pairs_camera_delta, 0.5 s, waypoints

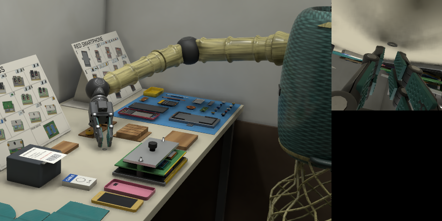R -205 94 1860, 19 74 -65, 96 -1 27, 19. Base. Camera 1494, 7 -95 -30

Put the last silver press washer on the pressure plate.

position x=+0 y=+8 z=+2 rotation rx=+0.1 ry=+0.0 rz=+0.1 | base forward=+0 left=+0 turn_left=+0.0
